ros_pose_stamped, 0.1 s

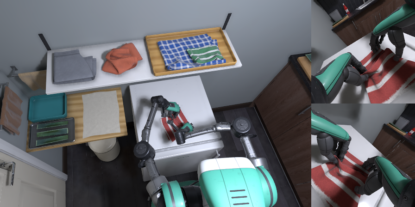R 482 5 36, 24 8 -97, 48 -88 5, 66, tips 15 6 124, 21 87 126, 4 87 125, -13 88 122, -28 89 109. L 579 36 38, -18 -6 -98, 0 100 -7, 2, tips 15 -32 125, 21 -48 125, 4 -50 125, -13 -47 121, -28 -49 109. Base. Camera 18 328 1360, 45 -12 -88, -19 -98 4
right_pose: {position: {x: 0.4818, y: 0.0051, z: 0.0360}, orientation: {x: -0.961, y: -0.248, z: -0.124, w: 0.007}}
right_gripper: {position: 0.0663}
right_thumb: {thumb_x: 0.0150, thumb_y: 0.0058, thumb_z: 0.1244}
right_index: {index_x: 0.0212, index_y: 0.0871, index_z: 0.1256}
right_middle: {middle_x: 0.0036, middle_y: 0.0872, middle_z: 0.1252}
right_ring: {ring_x: -0.0127, ring_y: 0.0875, ring_z: 0.1219}
right_little: {little_x: -0.0277, little_y: 0.0894, little_z: 0.1091}
left_pose: {position: {x: 0.5788, y: 0.0358, z: 0.0381}, orientation: {x: -0.005, y: -0.996, z: 0.033, w: 0.088}}
left_gripper: {position: 0.0019}
left_thumb: {thumb_x: 0.0151, thumb_y: -0.0320, thumb_z: 0.1248}
left_index: {index_x: 0.0205, index_y: -0.0481, index_z: 0.1249}
left_middle: {middle_x: 0.0039, middle_y: -0.0498, middle_z: 0.1250}
left_ring: {ring_x: -0.0128, ring_y: -0.0469, ring_z: 0.1214}
left_little: {little_x: -0.0278, little_y: -0.0488, little_z: 0.1095}
base: {forward: 0.0000, left: 0.0000, turn_left: 0.000}

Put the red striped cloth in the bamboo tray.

right_pose: {position: {x: 0.4831, y: 0.0048, z: 0.0303}, orientation: {x: -0.961, y: -0.243, z: -0.128, w: 0.009}}
right_gripper: {position: 0.0660}
right_thumb: {thumb_x: 0.0151, thumb_y: 0.0060, thumb_z: 0.1244}
right_index: {index_x: 0.0214, index_y: 0.0868, index_z: 0.1255}
right_middle: {middle_x: 0.0036, middle_y: 0.0873, middle_z: 0.1252}
right_ring: {ring_x: -0.0127, ring_y: 0.0876, ring_z: 0.1218}
right_little: {little_x: -0.0277, little_y: 0.0896, little_z: 0.1094}
left_pose: {position: {x: 0.5790, y: 0.0359, z: 0.0322}, orientation: {x: -0.004, y: -0.996, z: 0.033, w: 0.088}}
left_gripper: {position: 0.0000}
left_thumb: {thumb_x: 0.0164, thumb_y: -0.0447, thumb_z: 0.1211}
left_index: {index_x: 0.0200, index_y: -0.0419, index_z: 0.1229}
left_middle: {middle_x: 0.0041, middle_y: -0.0471, middle_z: 0.1237}
left_ring: {ring_x: -0.0126, ring_y: -0.0474, ring_z: 0.1212}
left_little: {little_x: -0.0277, little_y: -0.0491, little_z: 0.1094}
base: {forward: 0.0000, left: 0.0001, turn_left: 0.000}
